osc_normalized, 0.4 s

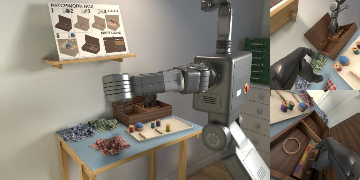R 576 -228 60, 16 -3 -99, 24 97 1, 25, tips 15 20 124, 15 73 125, 6 45 63, -10 43 56, -22 41 51. L 462 176 171, 26 -21 -94, -73 60 -34, 73, tips 15 -2 125, 24 -90 126, 6 -91 125, -10 -40 66, -21 -39 60. Base. Camera -393 1082 604, 62 -74 -26, -77 -64 -2

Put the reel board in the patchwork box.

[0.000, 0.002, -0.018, 0.000, 0.000, 0.000, 0.80, 0.000, 0.000, 0.000, 0.000, 0.000, 0.000, 0.000, 0.000, 0.000, 0.000, 0.000, 0.000, 0.000, 0.000, 0.000, 0.000, 0.000, 0.000, 0.000, 0.000, 0.000, -0.53, 0.000, 0.000, 0.000, 0.000, 0.000, 0.000, 0.000, 0.000, 0.000, 0.000, 0.000, 0.000, 0.000, 0.000, 0.000, 0.000, 0.000, 0.000]
